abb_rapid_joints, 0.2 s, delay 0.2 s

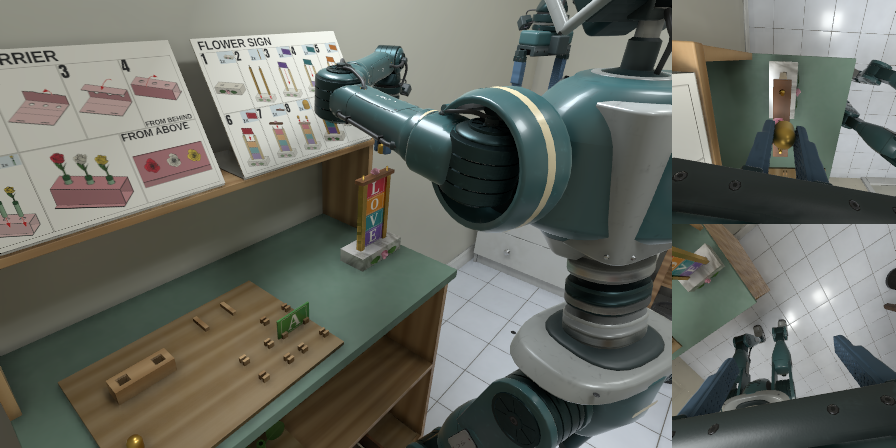R joints 143 51 -112 112 -53 98 -123, 355 -219 465, 0 0 -100, 0 -100 0, 110. L joints 96 12 -89 65 -86 95 152, 551 47 310, 0 1 -100, -99 -16 0, 23. Torso joints 444. Base. Camera -320 621 639, 79 -40 -47, -45 -89 1
T_ROB_R: MoveAbsJ [143.4,51.1,-112.5,112.4,-52.8,97.6,-122.9], vmax, fine, tool0;
T_ROB_R: g_MoveTo 110.0;
T_ROB_L: MoveAbsJ [96.2,11.8,-89.1,64.6,-85.5,94.9,152.1], vmax, fine, tool0;
T_ROB_L: g_MoveTo 22.9;
Set_torso [443.7];
Set_base [0.0,0.0,0.0];

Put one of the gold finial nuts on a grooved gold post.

T_ROB_L: MoveAbsJ [95.4,4.2,-89.7,54.7,-86.3,93.7,153.9], vmax, fine, tool0;
T_ROB_L: g_MoveTo 0.9;
